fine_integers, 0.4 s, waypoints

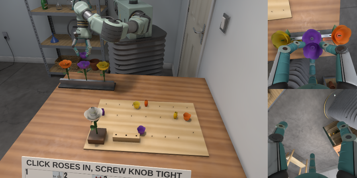R 348 -401 343, 0 0 -100, 0 100 0, 142, tips 0 -82 147, 71 41 147, -71 41 147. L 433 269 213, 15 24 -96, 99 -2 15, 45, tips 0 30 146, 26 -15 146, -28 -16 146. Base. Camera 492 1307 672, -28 -76 -58, -94 34 0
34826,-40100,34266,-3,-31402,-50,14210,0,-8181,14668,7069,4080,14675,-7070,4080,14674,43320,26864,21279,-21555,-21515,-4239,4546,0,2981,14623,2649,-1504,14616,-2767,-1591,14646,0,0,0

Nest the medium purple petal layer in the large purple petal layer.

34846,-40011,34299,-2,-31415,-29,14210,0,-8180,14669,7068,4079,14675,-7068,4079,14675,44458,29430,19479,-21944,-21936,-2528,3108,0,2838,14602,2321,-1324,14543,-2408,-1361,14569,1,4,-9
